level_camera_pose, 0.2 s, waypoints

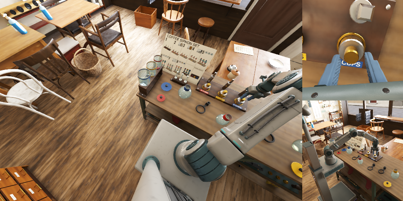R 715 671 360, 1 100 0, 96 -1 -28, 40. Base. Camera 1520, 0 89 45, 100 0 0
R679668340501600500596499472040 B500500500

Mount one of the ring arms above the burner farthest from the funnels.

R682663335501600501596499470040
